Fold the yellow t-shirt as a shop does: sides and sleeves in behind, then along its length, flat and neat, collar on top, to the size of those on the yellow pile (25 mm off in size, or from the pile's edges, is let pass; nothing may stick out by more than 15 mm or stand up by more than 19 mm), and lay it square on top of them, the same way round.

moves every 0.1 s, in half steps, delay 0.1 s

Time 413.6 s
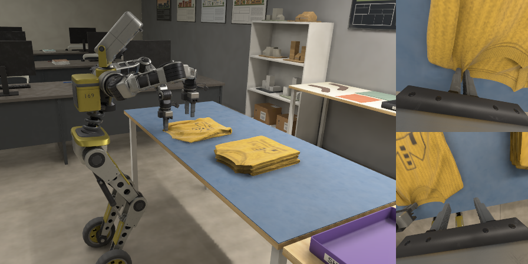C519 R492623671500600500547500412055e477556602 L455662722500600501547500412007e417572772

L498504500500500502500
hold
hold
hold
L502494502500500500500
L504482502500500498500
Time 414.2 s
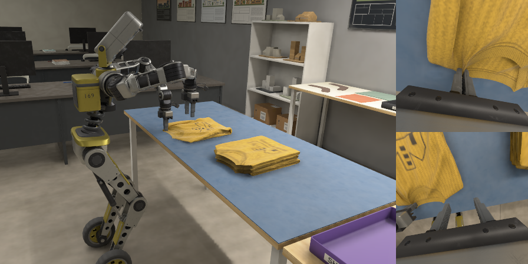C519 R492623671500600500547500412055e477556602 L455662722500600500547500412004e417572772

L508470505502500496500
L508466505503500494500
L510460505503500494500
L511456507505500494500
L515454508505500492500
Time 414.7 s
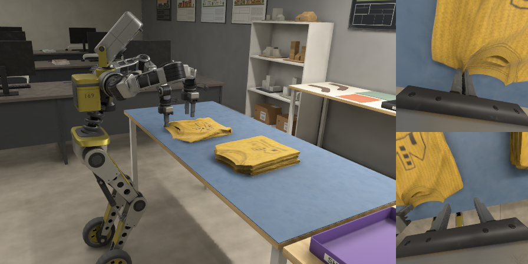C519 R492623671500600500547500412055e477556602 L457654723504600502547500412003e415567773

L517452508505500492500
L521446510505500492500
L523444514505500490500
L526442517505500488500
L530442517505500488500
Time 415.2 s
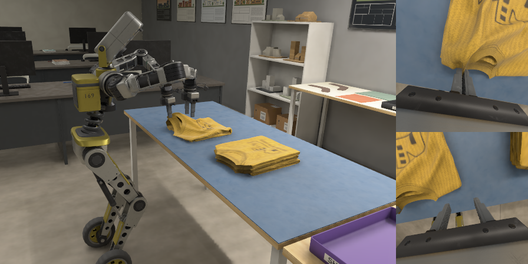C519 R492623671500600500547500412055e477556602 L462640726512599507547500412003e412559773

L534440518507500489500e488466495
L536440520507500489500e489466493
R495502508 L538440524507500489500
R490504515 L539440526505500487500
R488504523 L542440525505500487500
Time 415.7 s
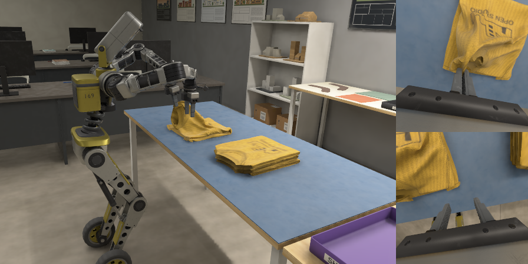C519 R492623671500600500547500412055e477556602 L471624732522597512547501412003e409550773

R485506527 L544442525507500489500
R480506532 L544446525507500489500
R478506536e506488535 L544448525505500488500
R478508540 L543450527505500488500
R477508542 L543454527505500488500
